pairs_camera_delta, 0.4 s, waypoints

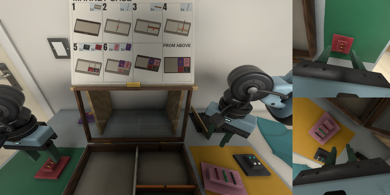R 235 141 363, -1 85 53, -73 -37 58, 31. L -322 191 344, -1 85 53, -100 -3 4, 60. Base. Head 0 32. Camera 414, 0 -85 -53

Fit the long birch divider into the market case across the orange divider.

R: position x=+23 y=-58 z=+102 rotation rx=+0.6 ry=-22.4 rz=-14.3 | L: position x=+0 y=+0 z=+0 rotation rx=+0.1 ry=-0.1 rz=+0.0 | base forward=+0 left=+0 turn_left=+0.0 | head pan=-0.1 tilt=+0.0
